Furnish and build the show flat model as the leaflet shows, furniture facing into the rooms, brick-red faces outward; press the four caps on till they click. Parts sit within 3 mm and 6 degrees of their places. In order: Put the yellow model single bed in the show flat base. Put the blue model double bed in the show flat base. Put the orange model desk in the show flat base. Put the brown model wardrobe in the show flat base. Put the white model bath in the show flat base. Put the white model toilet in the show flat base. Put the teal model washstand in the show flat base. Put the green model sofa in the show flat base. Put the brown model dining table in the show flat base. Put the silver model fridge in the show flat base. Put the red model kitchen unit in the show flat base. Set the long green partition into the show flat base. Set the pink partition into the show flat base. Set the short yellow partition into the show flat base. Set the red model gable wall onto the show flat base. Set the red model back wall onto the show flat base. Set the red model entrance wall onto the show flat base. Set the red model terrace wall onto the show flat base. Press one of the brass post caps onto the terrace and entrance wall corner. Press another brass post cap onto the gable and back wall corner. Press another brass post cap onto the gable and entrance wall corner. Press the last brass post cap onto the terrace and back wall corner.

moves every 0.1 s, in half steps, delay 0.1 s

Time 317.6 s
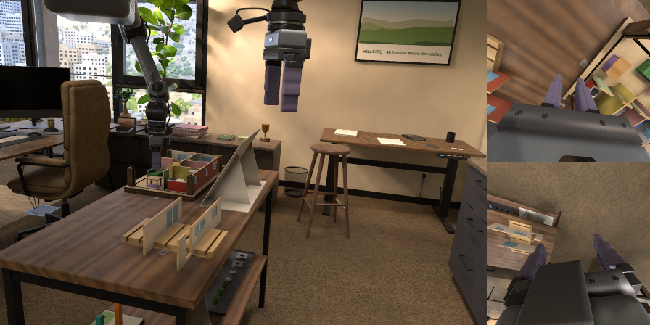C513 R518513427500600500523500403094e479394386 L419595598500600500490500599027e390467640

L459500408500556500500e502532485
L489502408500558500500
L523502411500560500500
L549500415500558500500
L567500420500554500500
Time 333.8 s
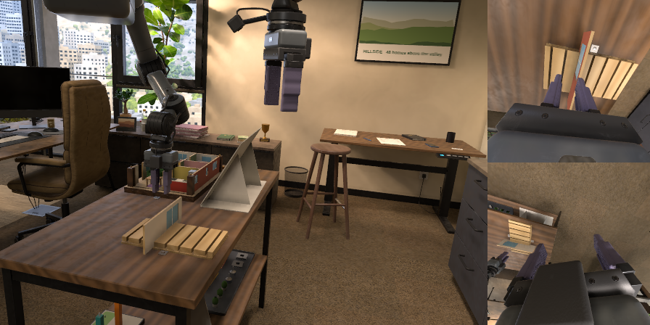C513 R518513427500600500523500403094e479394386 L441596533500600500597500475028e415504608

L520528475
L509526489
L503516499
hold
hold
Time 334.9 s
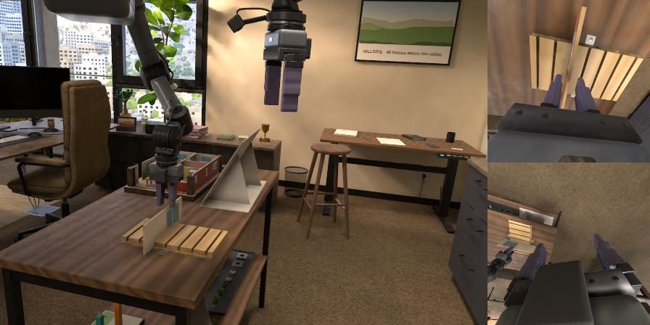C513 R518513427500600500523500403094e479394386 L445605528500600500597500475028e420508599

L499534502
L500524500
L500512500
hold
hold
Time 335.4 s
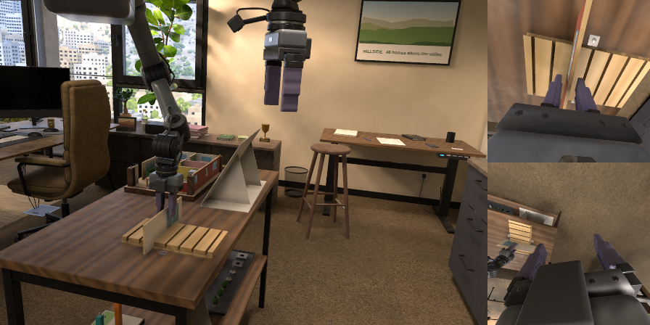C513 R518513427500600500523500403094e479394386 L445612529500600500597500476028e422508597

L500500500501502498472
hold
L500500500500500500500
hold
hold
hold
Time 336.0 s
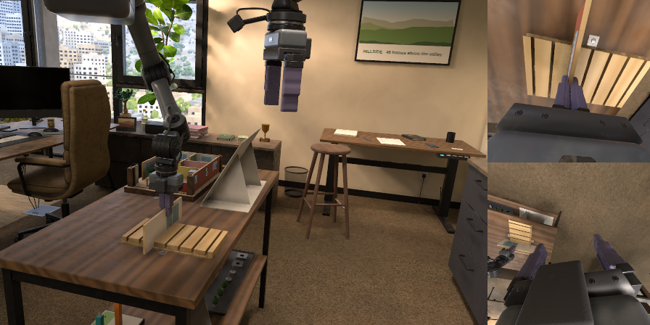C513 R518513427500600500523500403094e479394386 L445612529500600500597500475005e422508597

L500498500
L500486500
L500472500
L500464500
L500464500
L500478500
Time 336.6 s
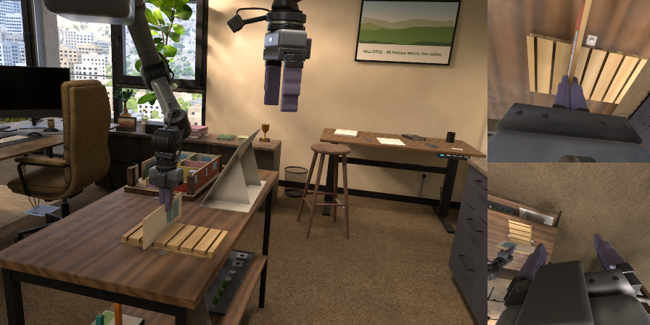C513 R518513427500600500523500403094e479394386 L445606528500600500597500475005e420508599

hold
hold
hold
L496484502500498500500e500494507
L491468506500496500500
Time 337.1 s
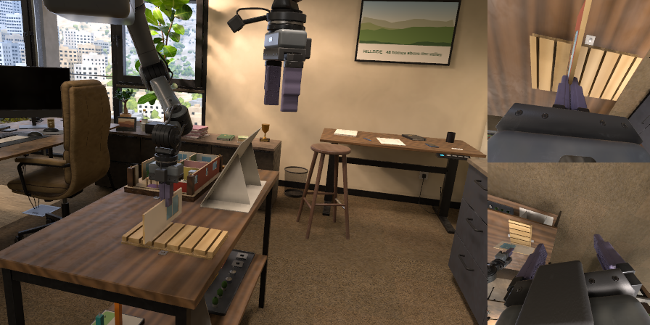C513 R518513427500600500523500403094e479394386 L445604529500600500597500475005e420508599

L481466519500488500500
L465474532499480502500
L451478545500472500500
L443482554500466500500
L438484558500464500500
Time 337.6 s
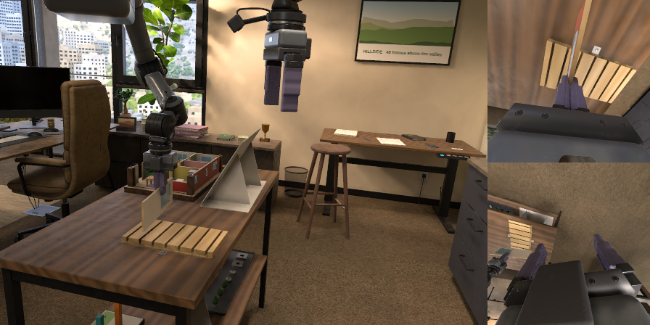C513 R518513427500600500523500403094e479394386 L438596535500600500599500490005e412504608

L439484559500464500500
L445482560500464500500
L454482566500462500500
L469484572498462499500
L479484579498464499500
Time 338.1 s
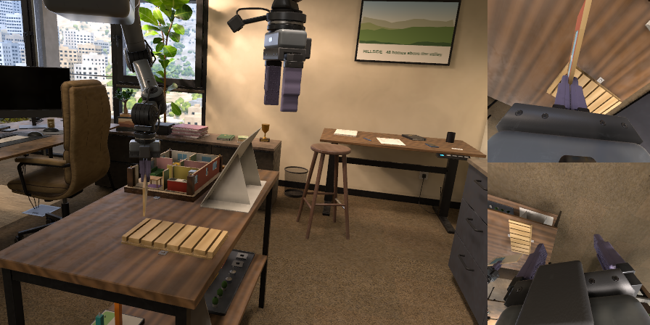C513 R518513427500600500523500403094e479394386 L422591552500600500597500525005e398492624

L486482581500464500500
L493482583500464500500
L496484585500464500500
L498484586500464500500
L498482586500462500500
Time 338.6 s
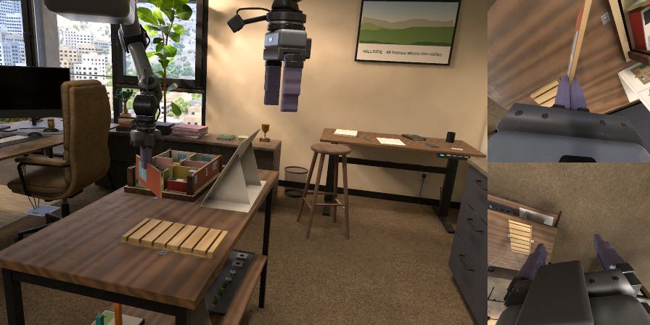C513 R518513427500600500523500403094e479394386 L418587572500600500584500554005e390474636

L495482587500462500500
L495484587500464500500
L498484586502464501500
L498482586500462500500
L496482585500464500500
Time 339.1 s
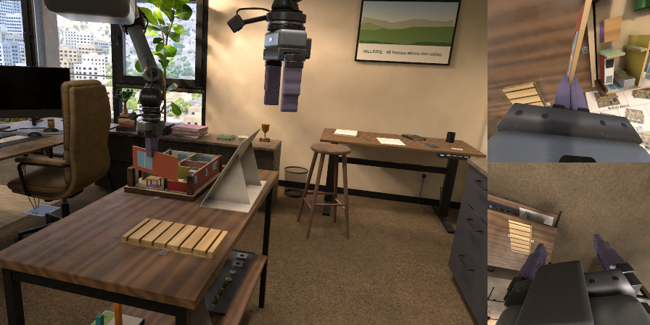C513 R518513427500600500523500403094e479394386 L417582598500600500557500582005e387456643

L495484582500466500500
L498488574500468500500
L499502558500474500500
L499518539500482500500
L497528519
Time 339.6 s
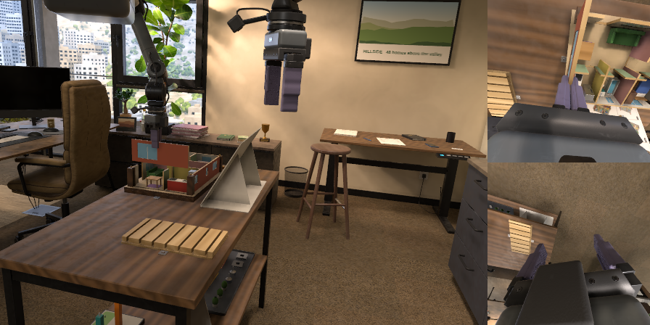C513 R518513427500600500523500403094e480394386 L416579619500600500529500596005e386444645

L497528508500498500500
L499520502
hold
hold
hold
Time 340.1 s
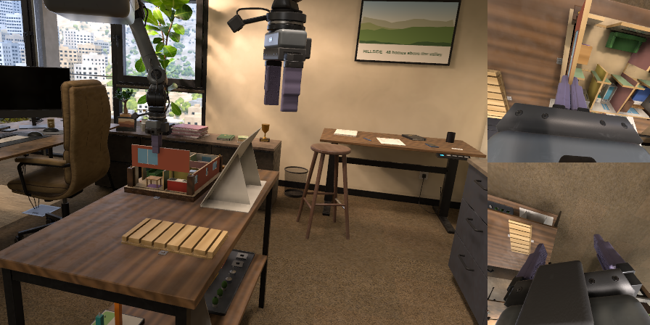C513 R518513427500600500523500403094e480394386 L416585622500600500525500597005e386449645

hold
L500506500
L500514500502498501500
L501516498
L503512499
L502510501
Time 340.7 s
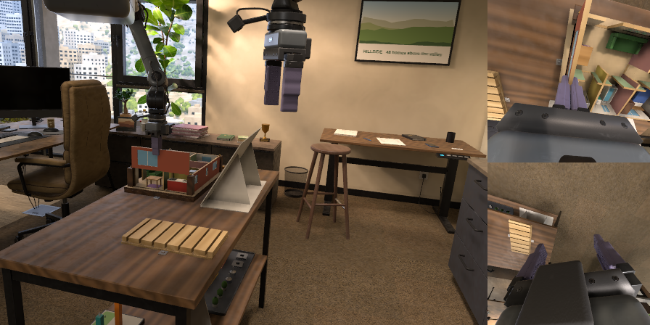C513 R518513427500600500523500403094e480394386 L416587621499600501524500597005e386451644

L500510500
L499510502
L499508502
L500504500
hold
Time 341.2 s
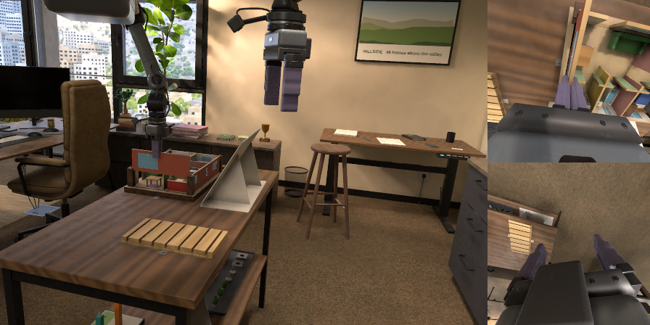C513 R518513427500600500523500403094e480394386 L416590622499600500525500597005e386454644

L500500500
hold
hold
L500510500
L500522500
L500532500e509528494
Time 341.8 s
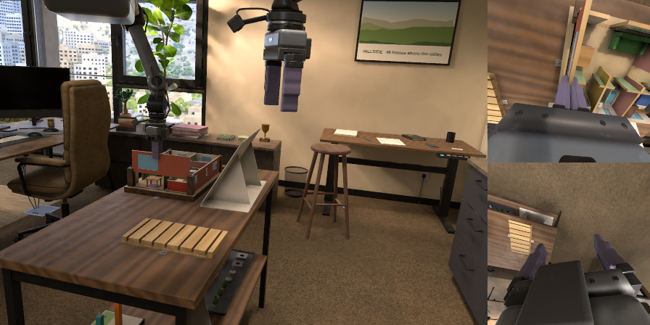C513 R518513427500600500523500403094e480394386 L416592622499600501525500597005e386455643

L500540500e510532492
L502542501
L500542500
L500538500
L498534499
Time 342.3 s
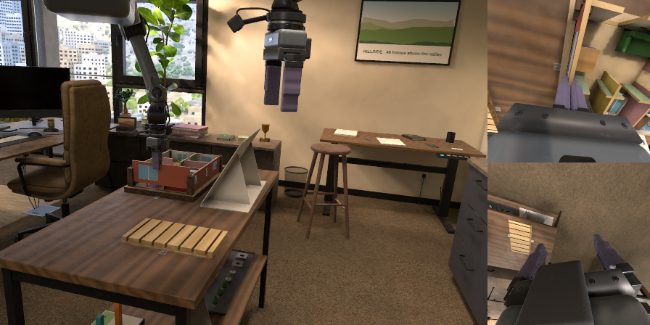C513 R518513427500600500523500403094e479394386 L416603621499600500525500597005e388464641

L499524502
L500518500
L500516500
L500514500
L500508500
